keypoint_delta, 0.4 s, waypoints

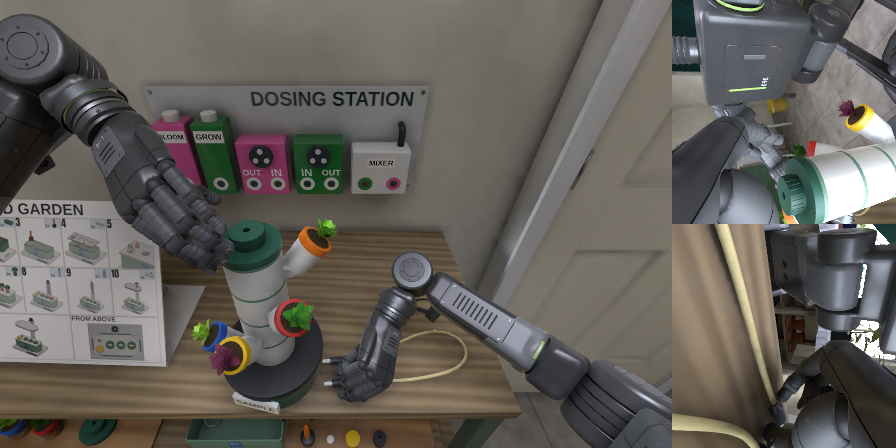R 13 538 250, -73 67 -7, 9 0 -100, 12, tips 14 28 124, 15 66 125, 6 44 74, -10 40 66, -21 39 60. L -147 222 283, 64 74 21, -27 -4 96, 96, tips 16 13 123, 21 -107 124, 4 -107 125, -12 -107 121, -28 -104 102. Base. Head 0 33. Camera 551, 0 61 79, 100 0 0

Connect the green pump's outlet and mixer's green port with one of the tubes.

R500500501500500499501500499t501499500i500501500m500500500r500499500l501500500 L478476491500499502502499503t501500500i500500500m500500500r500500500l500500501 B500499500 E500499
